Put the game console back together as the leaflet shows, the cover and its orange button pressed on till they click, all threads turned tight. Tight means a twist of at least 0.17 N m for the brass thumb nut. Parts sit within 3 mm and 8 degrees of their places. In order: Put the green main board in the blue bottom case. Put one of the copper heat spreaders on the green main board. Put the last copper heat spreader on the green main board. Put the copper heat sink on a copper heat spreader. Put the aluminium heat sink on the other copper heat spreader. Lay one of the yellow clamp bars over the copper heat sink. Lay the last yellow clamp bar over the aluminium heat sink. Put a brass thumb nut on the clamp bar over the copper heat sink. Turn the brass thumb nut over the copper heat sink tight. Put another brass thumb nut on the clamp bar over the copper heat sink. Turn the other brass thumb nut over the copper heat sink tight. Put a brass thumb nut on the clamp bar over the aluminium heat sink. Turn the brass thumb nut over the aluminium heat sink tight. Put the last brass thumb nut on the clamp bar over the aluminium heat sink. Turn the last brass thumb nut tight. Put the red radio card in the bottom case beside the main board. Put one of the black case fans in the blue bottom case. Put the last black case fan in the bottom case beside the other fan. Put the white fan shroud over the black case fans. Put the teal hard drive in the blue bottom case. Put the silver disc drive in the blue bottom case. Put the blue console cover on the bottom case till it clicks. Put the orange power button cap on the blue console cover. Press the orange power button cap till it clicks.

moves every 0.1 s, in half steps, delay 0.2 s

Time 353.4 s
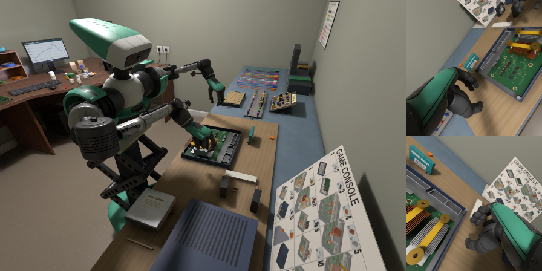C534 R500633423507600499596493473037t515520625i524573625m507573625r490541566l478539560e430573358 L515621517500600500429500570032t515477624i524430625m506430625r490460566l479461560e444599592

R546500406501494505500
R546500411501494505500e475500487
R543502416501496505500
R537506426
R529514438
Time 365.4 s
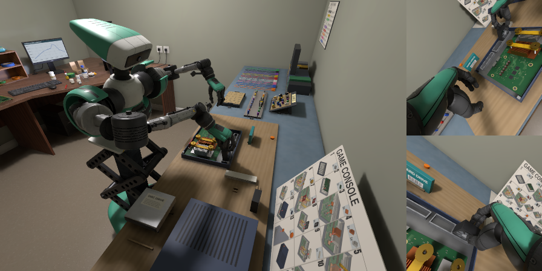C534 R523640435513599502594488467020t515530625i524565625m506565625r490543556l478541551e446576372 L515621517500600500429500570032t515477624i524430625m506430625r490460566l479461560e445599592

hold
hold
R499498502498500499500
R497498501
R494500499
R493500496
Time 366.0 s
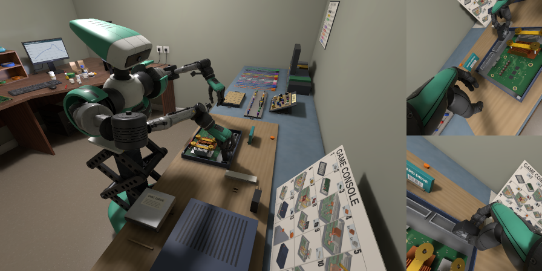C534 R523640435514599502594488467020t515530625i524565625m506565625r490543556l478541551e446576372 L515621517500600500429500570032t515477624i524430625m506430625r490460566l479461560e445599592

R496502500497500501500
R498504503495502501500
R500506507491502504500
R502508508489502507500
R505510508494500510500
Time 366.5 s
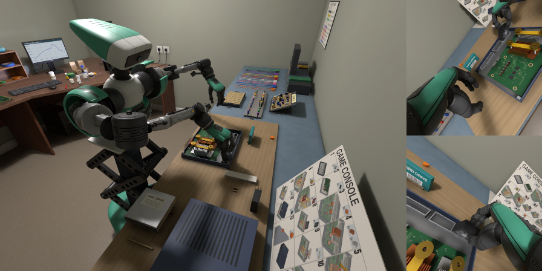C534 R522640435514599499593487466020t514530625i524565625m506565625r490543556l478541551e447576373 L515621517500600500429500570032t515477624i524430625m506430625r490460566l479461560e445599592

R500500500503500499500
R497498498
hold
hold
hold
